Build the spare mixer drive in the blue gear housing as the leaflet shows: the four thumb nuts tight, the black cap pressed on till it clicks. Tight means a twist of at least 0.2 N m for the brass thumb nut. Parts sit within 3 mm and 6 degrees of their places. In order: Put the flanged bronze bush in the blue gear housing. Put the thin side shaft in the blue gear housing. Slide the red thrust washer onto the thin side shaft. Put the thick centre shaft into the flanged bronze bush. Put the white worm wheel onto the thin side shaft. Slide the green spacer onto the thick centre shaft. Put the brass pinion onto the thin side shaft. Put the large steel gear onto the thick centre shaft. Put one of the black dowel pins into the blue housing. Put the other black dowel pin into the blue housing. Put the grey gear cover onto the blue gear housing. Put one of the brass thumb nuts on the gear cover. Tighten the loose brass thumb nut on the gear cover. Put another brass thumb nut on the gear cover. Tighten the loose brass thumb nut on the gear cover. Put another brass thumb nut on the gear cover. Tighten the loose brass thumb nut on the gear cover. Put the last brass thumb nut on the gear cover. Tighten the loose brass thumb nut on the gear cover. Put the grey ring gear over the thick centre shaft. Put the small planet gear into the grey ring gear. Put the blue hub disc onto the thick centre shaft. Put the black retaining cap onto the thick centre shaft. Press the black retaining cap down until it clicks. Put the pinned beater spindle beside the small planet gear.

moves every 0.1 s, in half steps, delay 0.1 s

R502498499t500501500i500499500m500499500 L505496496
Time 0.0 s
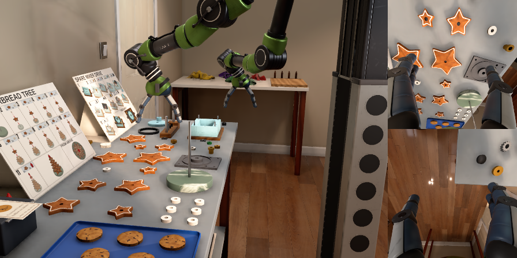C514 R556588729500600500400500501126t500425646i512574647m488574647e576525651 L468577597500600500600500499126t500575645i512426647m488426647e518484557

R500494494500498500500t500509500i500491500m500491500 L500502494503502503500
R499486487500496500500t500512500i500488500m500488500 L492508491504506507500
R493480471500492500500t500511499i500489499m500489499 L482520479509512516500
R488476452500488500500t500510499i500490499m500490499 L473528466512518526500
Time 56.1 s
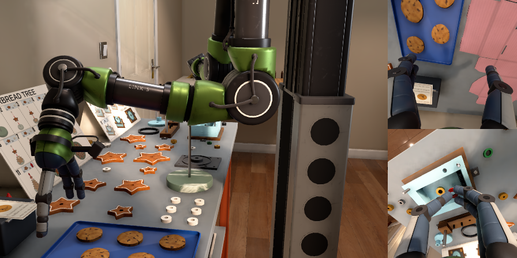C514 R512589663500600500452500412002t500491645i512510646m488511646e521527563 L439579416500600500493500400126t500575645i512426647m488426647e527529437

R503512497
hold
hold
hold
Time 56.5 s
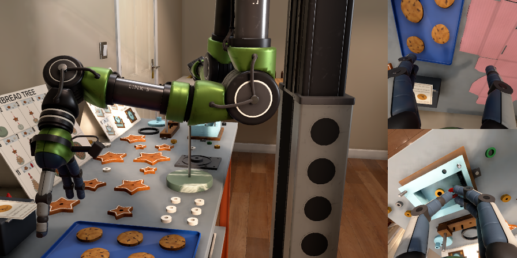C514 R512592663500600500452500412002t500491645i512510646m488511646e521527563 L439579416500600500493500400126t500575645i512426647m488426647e527529437

R502498499
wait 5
R502502499
R502504499
R502506499
R502506499
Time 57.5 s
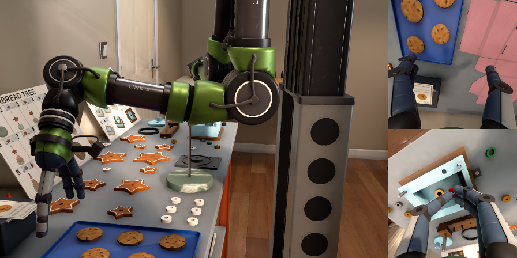C514 R512592663500600500452500412002t500491645i512510646m488511646e521527563 L439579416500600500493500400126t500575645i512426647m488426647e527529437

R502506499
hold
R503504497
hold
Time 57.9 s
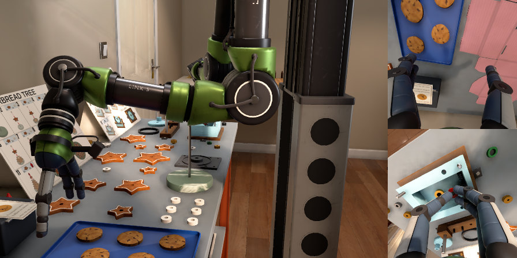C514 R512593663500600500452500412002t500491645i512510646m488511646e521527563 L439579416500600500493500400126t500575645i512426647m488426647e527529437

hold
hold
hold
R502500499
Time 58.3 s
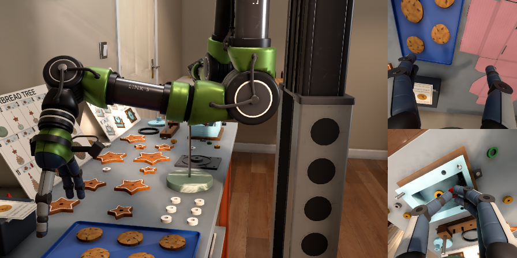C514 R512594663500600500452500412002t500491645i512510646m488511646e521527563 L439579416500600500493500400126t500575645i512426647m488426647e527529437

R502502499
hold
hold
hold
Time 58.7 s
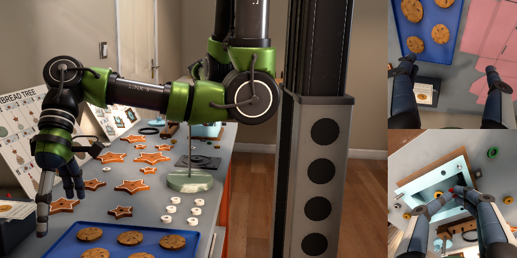C514 R512594663500600500452500412002t500491645i512510646m488511646e521527563 L439579416500600500493500400126t500575645i512426647m488426647e527529437

hold
Rt500501499i500498499m500499499
Rt500496500i500503500m500503500
Rt500492500i500505500m500505500
Ri500506501m500505501
hold
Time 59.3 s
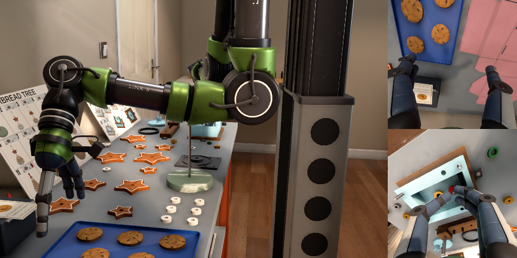C514 R512594663500600500452500412007t500488645i512512646m488513646e521527563 L439579416500600500493500400126t500575645i512426647m488426647e527529437

Ri500502500
R502496499
R502492499
R502482499
